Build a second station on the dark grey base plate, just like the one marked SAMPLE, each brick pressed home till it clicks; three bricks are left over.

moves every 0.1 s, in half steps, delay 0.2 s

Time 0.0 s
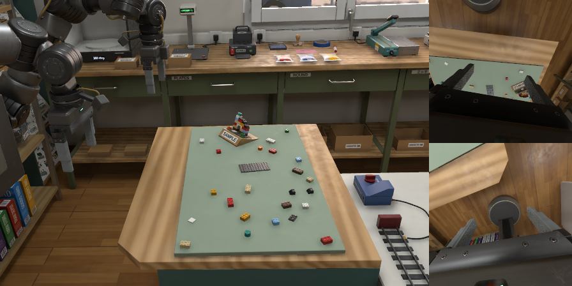C527 R420609450500600500484500401110e363530409 L454600541500600500516500599110e392538557

hold
R500498500 L500496500
R500490500e500490500 L500490500e500490500
R500480500e500480500 L500480500e499480502
R500468500e501468498 L498468499e500468503
R498460499e500460500 L498460499e500460500
R500450500e497454500 L500450500e500454497
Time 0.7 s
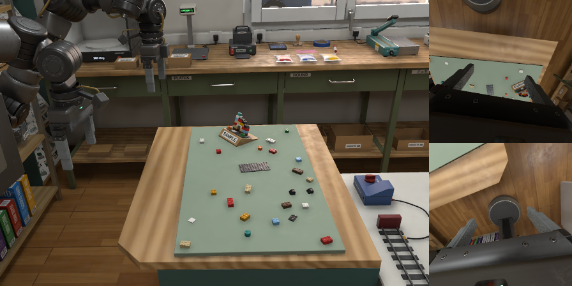C527 R420607450500600500484500401110e363528409 L454598541500600500516500599110e392536557

R500444500e495450504 L500444500e500450490
R500444500e496450502 L500442500e499450492
R498446499e497450500 L500446500e499450494
R497452500e500452500 L500452500e500452500
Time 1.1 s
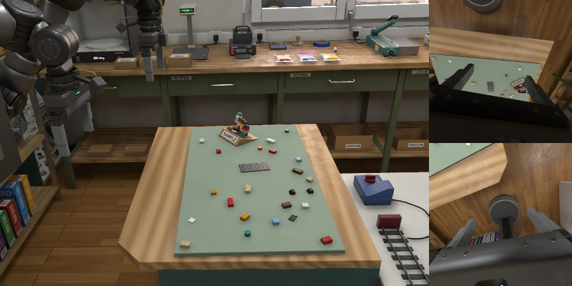C527 R420596450500600500484500401110e362517410 L454587541500600500516500599110e392525556

R499452502e500452500 L500454500e500452500
R500454500e500454500 L500454500e500454500
R500456500e500456500 L500456500e499454502
R500454500e500454500 L500454500e500454500
